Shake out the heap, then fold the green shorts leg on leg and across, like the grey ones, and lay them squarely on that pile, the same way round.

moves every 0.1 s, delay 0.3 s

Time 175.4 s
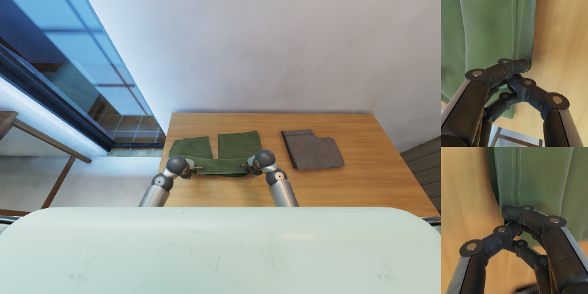C560 R541682322497597523488477597000t500499642i523496643m500513649r477488640e567634224 L461682320502596529493529404000t500502643i523507641m500489650r477509640e428632220 E500560

R500477502508500501500m500477490 L499476502508500500500
R499477502508500501500 L499477502508500499500
R500476503508500500500 L500477503508500499500
R500476503508500501500 L500477503508500500500
R500477503508499501500 L500477503508500500500
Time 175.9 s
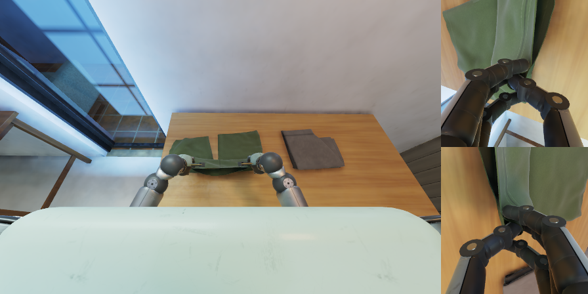C560 R541669324495592538490461592000t500499642i523495643m500513649r477488640e577632219 L461669322502592539495539408000t500502643i523507641m500489650r477509640e420630220 E500560

R500479502507500501500 L500478502507500499500
R500486501505500501500 L500487500504500499500
hold
hold
hold
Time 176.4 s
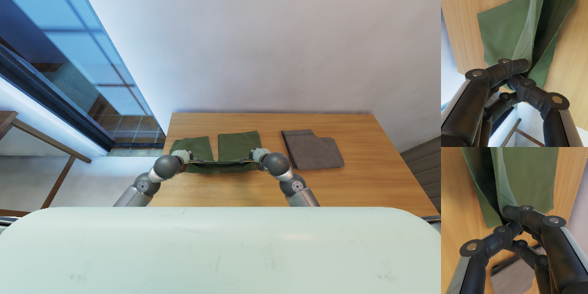C560 R541655326494585552491448585000t500500642i523495642m500513649r477488640e589629220 L461655324503585553495553415000t500502643i523507641m500489650r477509640e404625225 E500560

L500501499
hold
hold
hold
B498500500
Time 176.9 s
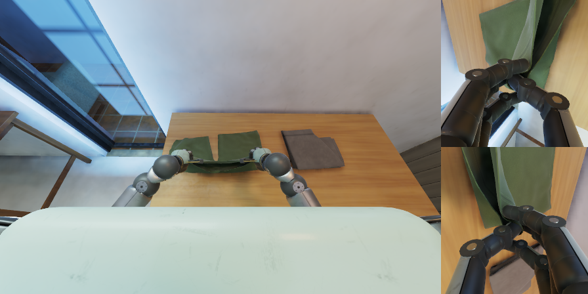C560 R541655326493585553491447584000t500500642i523495642m500513649r477488640e590628220 L461655324503585553495553415000t500502643i523507641m500489650r477509640e404625225 E500560

B489500500
B474500500
L500499495501500500500 B461500500
B458500500
B464500500
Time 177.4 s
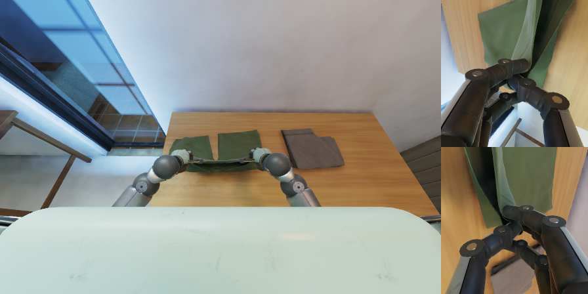C561 R541655325493585552491448585000t500500642i523495642m500513649r477488640e590628219 L461655323503585552495553415000t500502643i523507641m500489650r477509640e404625224 E500560

B479500500
hold
hold
hold
hold
